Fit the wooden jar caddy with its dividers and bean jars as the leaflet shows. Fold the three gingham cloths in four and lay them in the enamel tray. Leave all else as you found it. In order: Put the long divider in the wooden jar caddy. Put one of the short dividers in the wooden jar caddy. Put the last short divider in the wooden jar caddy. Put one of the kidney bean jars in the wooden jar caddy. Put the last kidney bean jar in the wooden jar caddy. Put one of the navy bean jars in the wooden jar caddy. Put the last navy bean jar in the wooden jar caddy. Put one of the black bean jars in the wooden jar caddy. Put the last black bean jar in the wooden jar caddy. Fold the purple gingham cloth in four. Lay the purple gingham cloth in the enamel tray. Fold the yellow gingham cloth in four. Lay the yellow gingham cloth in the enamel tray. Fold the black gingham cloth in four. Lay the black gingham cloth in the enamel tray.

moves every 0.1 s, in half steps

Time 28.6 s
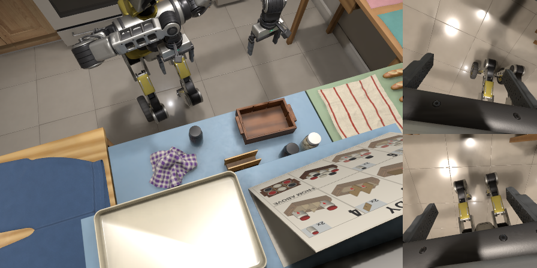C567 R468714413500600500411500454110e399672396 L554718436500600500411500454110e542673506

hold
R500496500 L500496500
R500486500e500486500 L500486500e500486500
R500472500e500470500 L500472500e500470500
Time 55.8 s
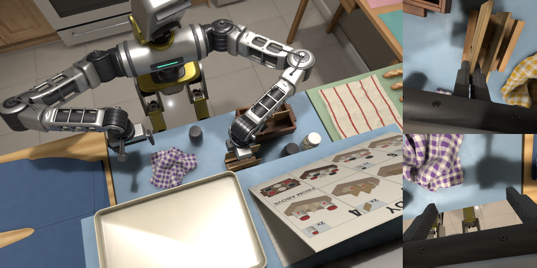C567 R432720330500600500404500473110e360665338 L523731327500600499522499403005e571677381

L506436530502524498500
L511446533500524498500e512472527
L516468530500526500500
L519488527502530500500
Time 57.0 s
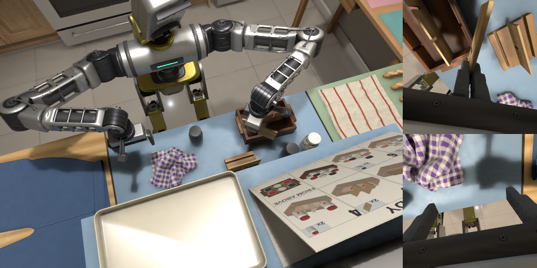C567 R432720330500600500404500473110e360665338 L539721349500600500454500411005e582676403

L531498534500532500500
L529498535500532500500
L530500533500532500500
L530500533500532500500
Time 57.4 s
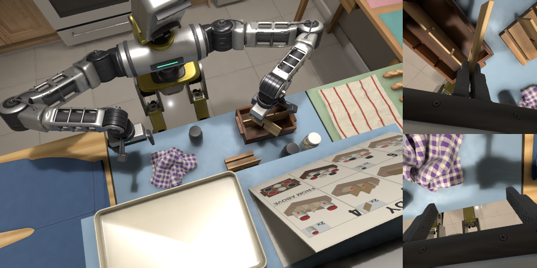C567 R432720330500600500404500473110e360665338 L545721356500600500433500425005e585678414

L531500534500532500500
L531500534502532500500
L530500533502532500500
L530498533500532500500
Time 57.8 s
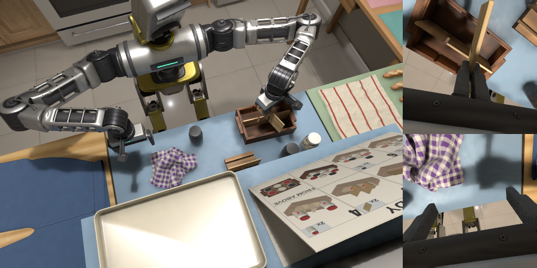C567 R432720330500600500404500473110e360665338 L552721364499600500417500444005e586681424

L531498536500532498500
L530500533500532498500
L528500531500532500500
L526500528500530500500
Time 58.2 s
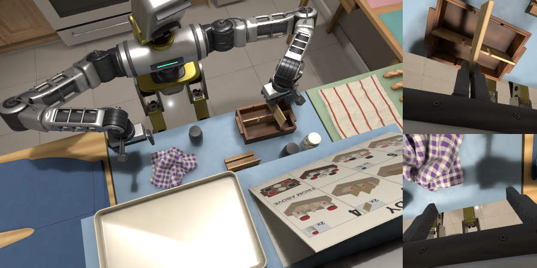C567 R432720330500600500404500473110e360665338 L559720371500600500406500466005e585683434

L523506526500524500500
L518514520500518500500
L510520510
L503522505
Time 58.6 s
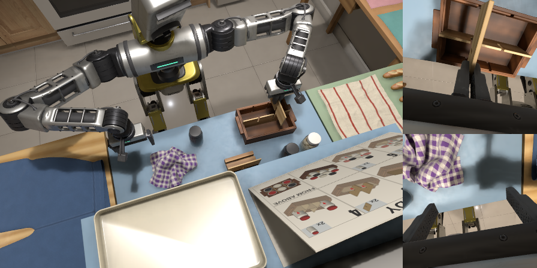C567 R432720330500600500404500473110e360665338 L562724375500600500403500477005e584685441

L502514500
L500504500
hold
L500500500500502500500
L500500500
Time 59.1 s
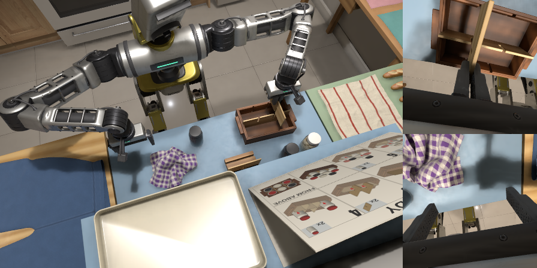C567 R432720330500600500404500473110e360665338 L562725375500600500403500477005e584685442

hold
hold
L500504498
L500510498
L500512498
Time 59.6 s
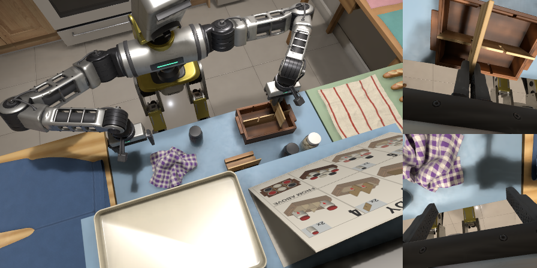C567 R432720330500600500404500473110e360665338 L562726374500600500403500477005e584685442

L500510498
L500510498
L500510500
L500510500
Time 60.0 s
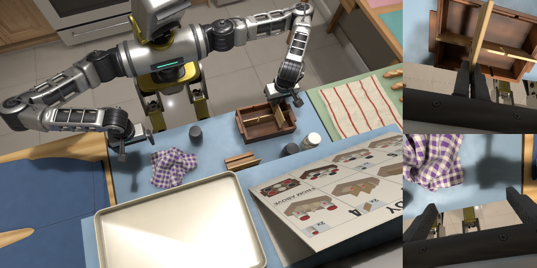C567 R432720330500600500404500473110e360665338 L562729374500600500403500477005e584686442

L500510500
L500510500
L500512500
L500514500
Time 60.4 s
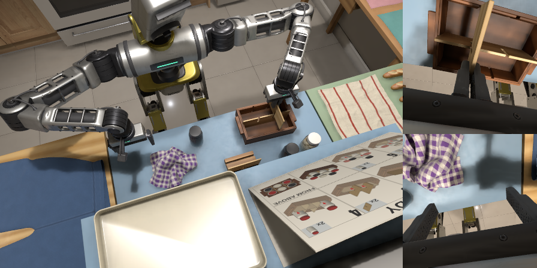C567 R432720330500600500404500473110e360665338 L562731374500600500403500477005e584686442

L500514502
L500514502
L500514500
L500516500
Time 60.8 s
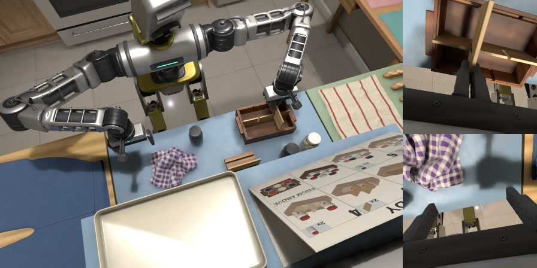C567 R432720330500600500404500473110e360665338 L562733374500600500403500477005e584686443

L500516500
L500514500
L500514500
L500514502
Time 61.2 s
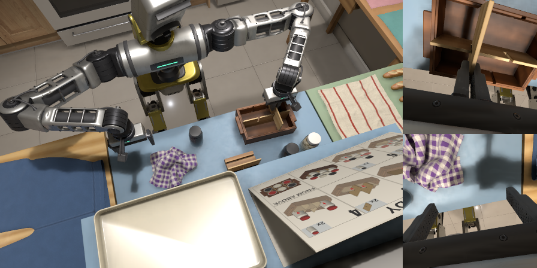C567 R432720330500600500404500473110e360665338 L562736374500600500403500477005e584686443

L500514502
L500514500
L500514500
L500514500
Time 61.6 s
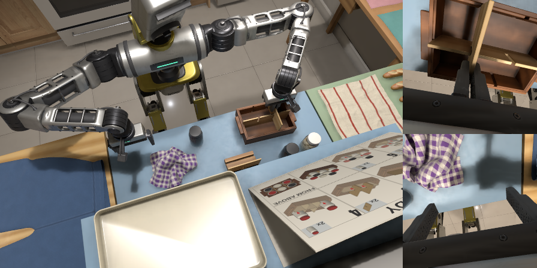C567 R432720330500600500404500473110e360665338 L562738374500600500403500477005e584686443

L500514500
L500514500
L500514500
L500514500
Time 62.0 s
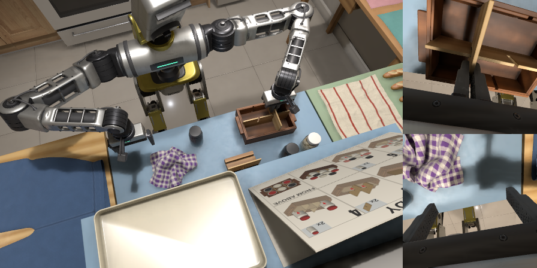C567 R432720330500600500404500473110e360665338 L562740374500600500403500477005e584686443

L500516500
L500516500
L500514500
L500514500
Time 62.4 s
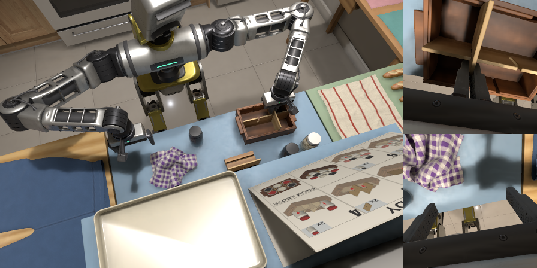C567 R432720330500600500404500473110e360665338 L562743374500600500403500477005e584687443

L500514500
L500514500
L500514500
L500500500
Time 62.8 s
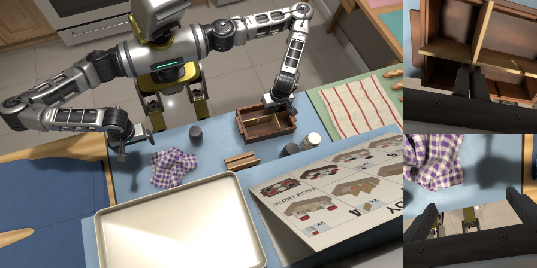C567 R432720330500600500404500473110e360665338 L562745374500600500403500477005e584687443

hold
hold
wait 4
L500502500
L500506500
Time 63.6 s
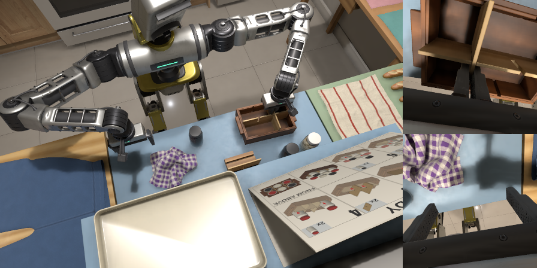C567 R432720330500600500404500473110e360665338 L562745374500600500403500477005e584687443

L500508500
L500508500
hold
L500508502
hold
L500510502
hold
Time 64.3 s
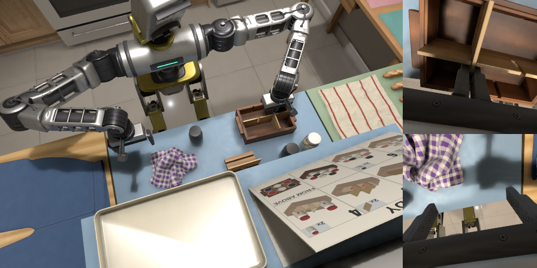C567 R432720330500600500404500473110e360665338 L562745374500600500403500477005e584687443

hold
hold
L500502500
L500504502500500500517
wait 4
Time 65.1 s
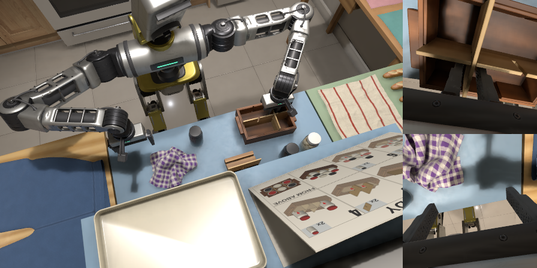C567 R432720330500600500404500473110e360665338 L562746374500600500403500477022e584687443

hold
L500488500
L500474500
L500458500
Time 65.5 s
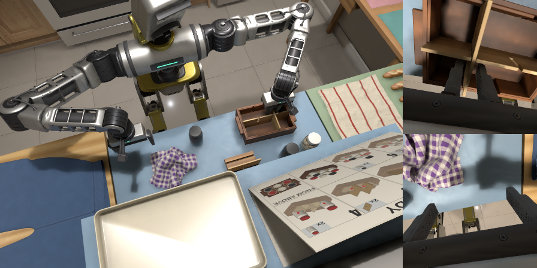C567 R432720330500600500404500473110e360665338 L562742374500600500403500477022e584687443

L500446498500498500500
L494446490500494500500
L488454481500490500500
L483474474500480500500
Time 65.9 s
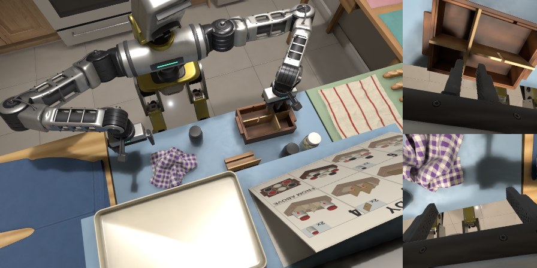C567 R432720330500600500404500473110e360665338 L561731371500600500404500471022e584686440

L480492469500472502500
L477500464500468502500
L476500460498468500500
L474500459498468500500
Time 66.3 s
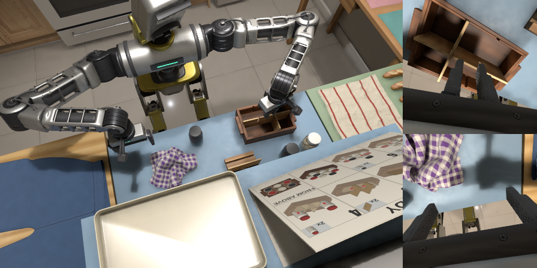C567 R432720330500600500404500473110e360665338 L555731363500600499414500449022e586685430

L474502459500468502500
L474502459500466502500
L474502459498466500500
L474500459498468500500e497490456
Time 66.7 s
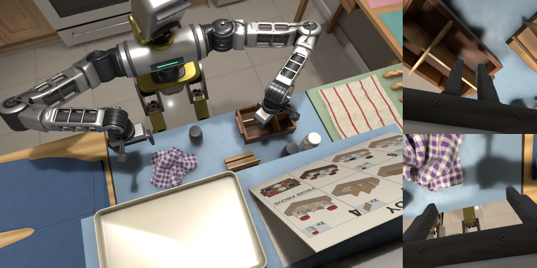C567 R432720330500600500404500473110e360665338 L549731354500600499430499429022e586684418

L474500459498468502500
L476500460498468502500
L476502460498468502500
L474502459498468500500
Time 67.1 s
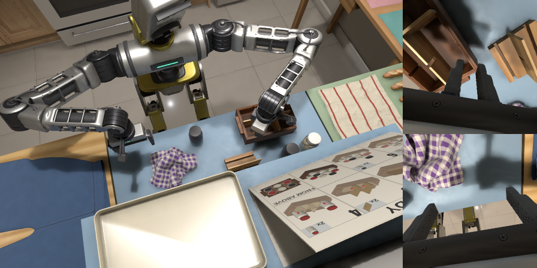C567 R432720330500600500404500473110e360665338 L544731345500600497450497413022e584683408

L474502459500468500500
L474502459500468502500
L476500460498468502500
L476500460498468500500
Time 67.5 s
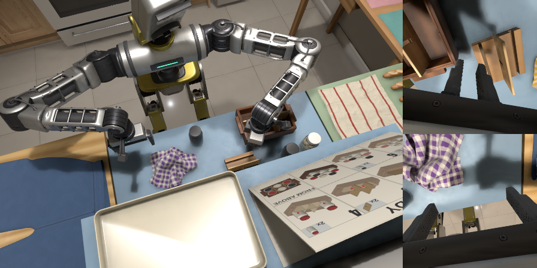C567 R432720330500600500404500473110e360665338 L538731336500600496473497404022e581682397

L474500459498468500500
L474502459498468502500
L476502460498468502500
L476500460498466500500e478494460
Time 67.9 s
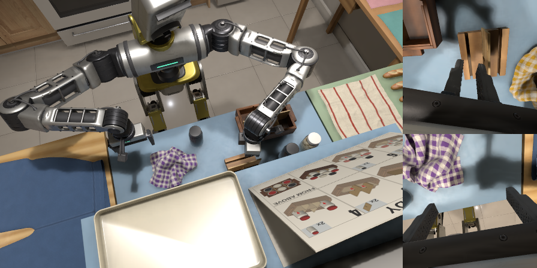C567 R432720330500600500404500473110e360665338 L533732327501600496498496400022e576682388

L474500459500466500500e474488459
L476502462500468502500
L479504465498470502500
L482514469500476500500
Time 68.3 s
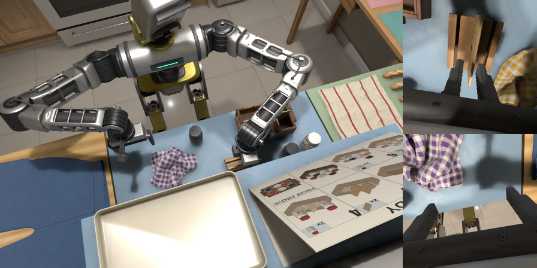C567 R432720330500600500404500473110e360665338 L527732319501600495522495403022e571681380

L483530476502482500500
L489546485504490501500
L497554495503496503500
L500546502503500503500
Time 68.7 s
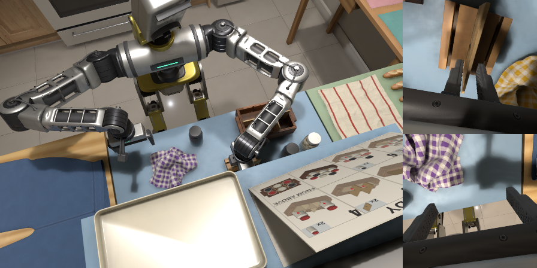C567 R432720330500600500404500473110e360665338 L525743316500600499529499404022e568685375

L502532502
L500516500502500500500
hold
hold
hold
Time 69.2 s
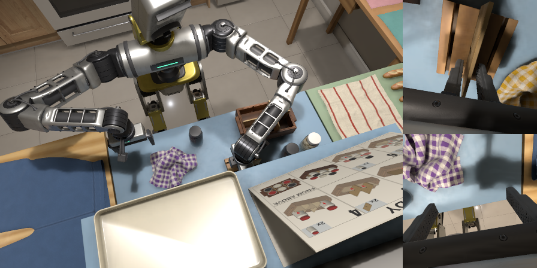C567 R432720330500600500404500473110e360665338 L525746316500600500529500404022e567687375

L500500502500502500489
L500500502500500500478
L500500502
hold
hold
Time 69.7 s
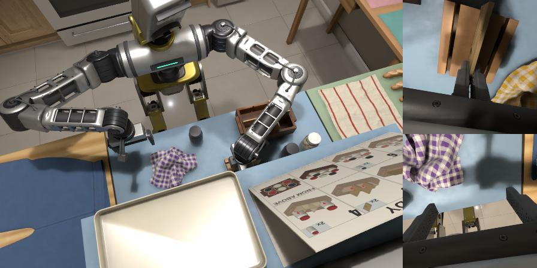C567 R432720330500600500404500473110e360665338 L525746317500600500529500404005e568687375

hold
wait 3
L500488500
L500472502
L501454506
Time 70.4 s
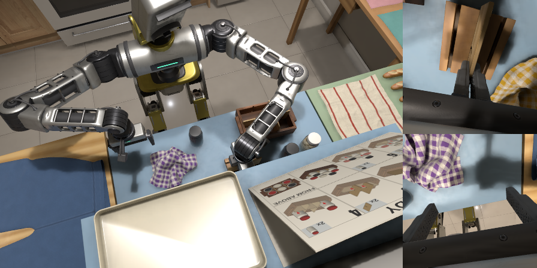C567 R432720330500600500404500473110e360665338 L525741317500600500529500404005e568686375

L502446511500502500500
L504448519500514500500
L505454532500528500500e516474522
L507456541500534500500
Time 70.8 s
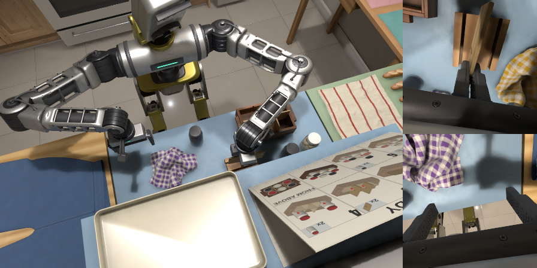C567 R432720330500600500404500473110e360665338 L526730322500600499515499401005e570681379

L508458547500534498500
L510464549502532500500
L512468548502532500500
L514480540500534500500
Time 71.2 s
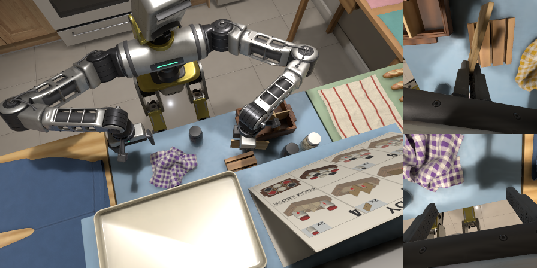C567 R432720330500600500404500473110e360665338 L529722333500600500489500401005e575678386

L513492534500534500500
L515498532502532500500
L517498534500532500500
L517498536500534500500
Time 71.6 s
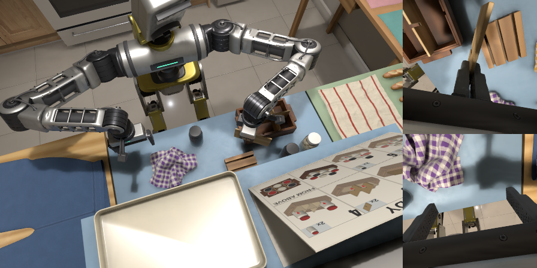C567 R432720330500600500404500473110e360665338 L532722341500600499464499407005e579679393

L517500536500534498500
L517500534500532498500
L517500534500532500500
L517498534502534500500
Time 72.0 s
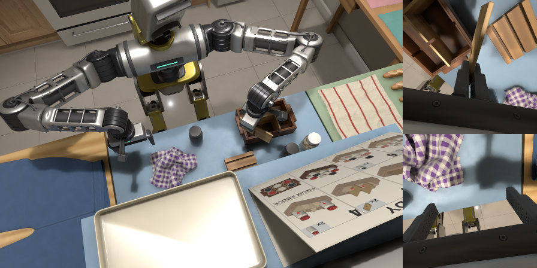C567 R432720330500600500404500473110e360665338 L536722349500600499441500419005e582680401

L517498534502534500500
L517500536500532500500
L517500536500532500500
L517498536500534500500
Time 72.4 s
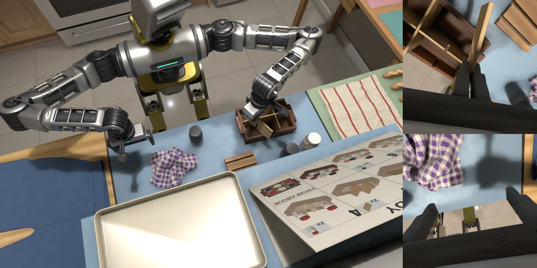C567 R432720330500600500404500473110e360665338 L540721357500600500422500437005e585681410

L517498534502534500500
L517498534500532498500
L517500534500532498500
L515500534500534500500
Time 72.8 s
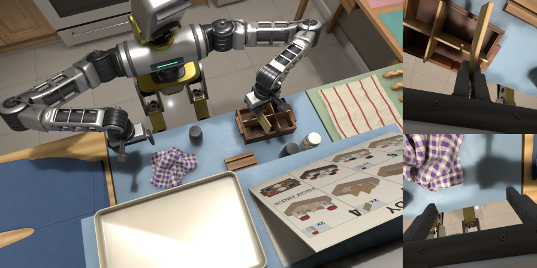C567 R432720330500600500404500473110e360665338 L544721364500600500409500459005e586682419

L514500530502532500500
L512504527502526500500
L511510523500520500500
L507518514500512500500
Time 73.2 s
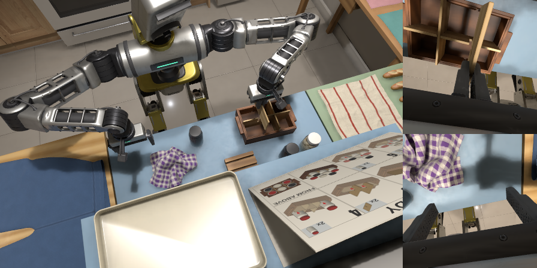C567 R432720330500600500404500473110e360665338 L546723370500600500403500477005e586684427

L503522505
L502516502
hold
L500500500
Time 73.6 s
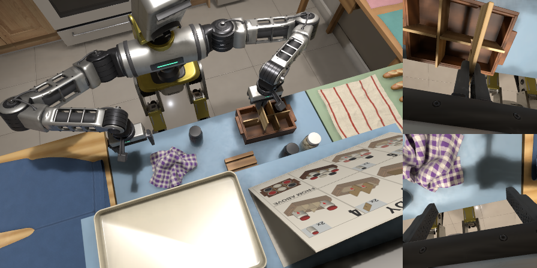C567 R432720330500600500404500473110e360665338 L547725370500600500403500478005e586684429

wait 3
L500502500
L500506498
L500510498
L500510498
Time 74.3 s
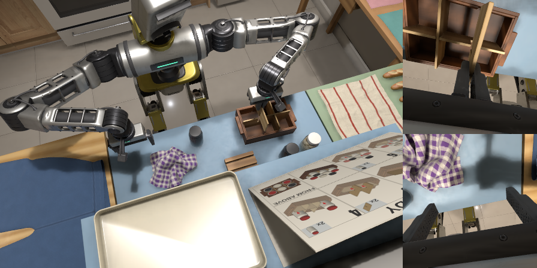C567 R432720330500600500404500473110e360665338 L547727370500600500403500477005e586685429

L500510500498500500500
L500510500
L500510500
L500510500
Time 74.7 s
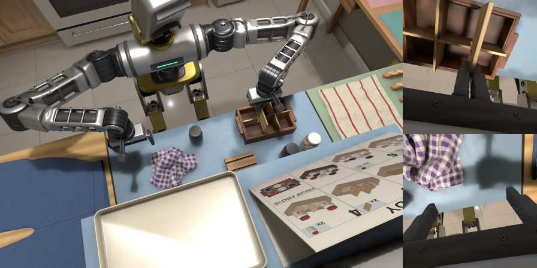C567 R432720330500600500404500473110e360665338 L547729370500600500403500478005e586685430

L500510500
L500510500
L500510500
L500510500
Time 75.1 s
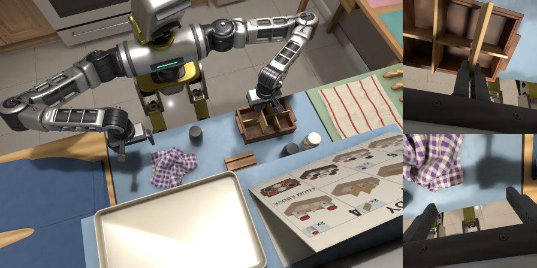C567 R432720330500600500404500473110e360665338 L547731370500600499403500477005e586685430

L500514500
L500514500
L500514500
L500514502
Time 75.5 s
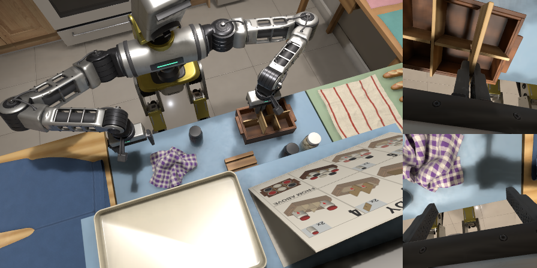C567 R432720330500600500404500473110e360665338 L547733370500600499403500477005e586686430

L500512502
L500512500
L500514500
L500498498
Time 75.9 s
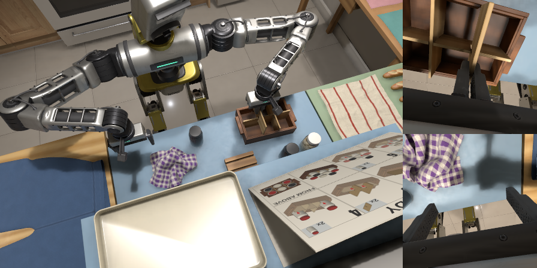C567 R432720330500600500404500473110e360665338 L546735370500600499403500477005e586686431

hold
hold
hold
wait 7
L500498502
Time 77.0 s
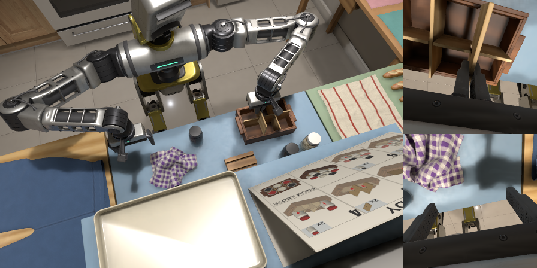C567 R432720330500600500404500473110e360665338 L547735370500600500403500477005e586686430

L500498502500500500500
L500498502502500500500
L500500500504500501500
L498500498506500501500
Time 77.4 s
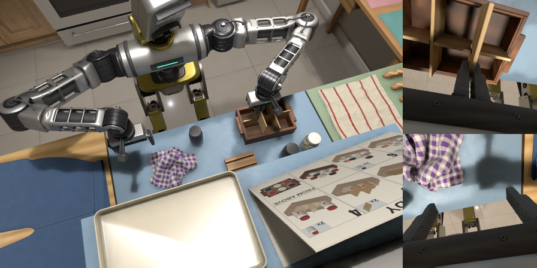C567 R432720330500600500404500473110e360665338 L547734370500600501403500477005e586686430

L500500498506500501500
L500500500
hold
hold
L500502500
